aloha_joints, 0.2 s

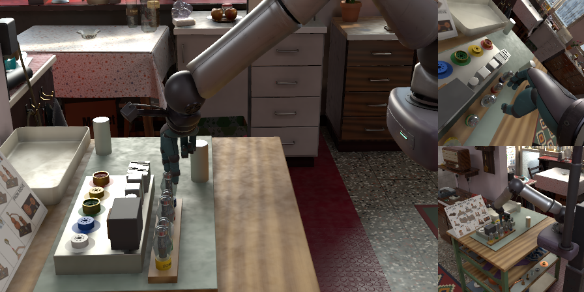R joints -34 58 -33 84 -13 46 102, 607 11 168, 0 0 -100, 21 -98 0, 43, tips 15 17 124, 23 76 125, 6 76 125, -10 40 66, -22 39 60. Torso joints 805. Base. Camera 510 1150 703, 0 -92 -39, -100 0 -1
[-0.599, 1.017, -0.576, 1.459, -0.226, 0.796, 1.783, 0.45, 0.015, 0.017, 0.124, 0.023, 0.076, 0.125, 0.006, 0.076, 0.125, -0.010, 0.040, 0.066, -0.022, 0.039, 0.060, 0.805, 0.000, 0.000, 0.000]

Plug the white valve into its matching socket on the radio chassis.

[-0.572, 1.119, -0.565, 1.275, -0.139, 1.003, 1.909, 0.45, 0.015, 0.017, 0.124, 0.023, 0.076, 0.126, 0.006, 0.076, 0.125, -0.010, 0.041, 0.067, -0.021, 0.039, 0.060, 0.806, 0.000, 0.000, 0.000]
